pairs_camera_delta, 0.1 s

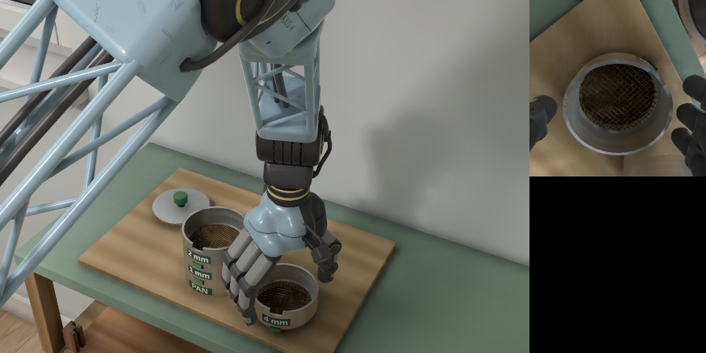R 30 167 1073, -1 81 59, -90 25 -36, 120, tips 0 -73 176, 30 71 178, 0 71 178, -30 71 178. Camera 826, 2 -81 -59

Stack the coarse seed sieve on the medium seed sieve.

position x=+0 y=+8 z=+5 rotation rx=+0.1 ry=+0.0 rz=-0.1 grip=-7 thumb thumb_x=+0 thumb_y=+7 thumb_z=+0 index index_x=+0 index_y=-4 index_z=+0 middle middle_x=+0 middle_y=-4 middle_z=+0 ring ring_x=+0 ring_y=-4 ring_z=+0
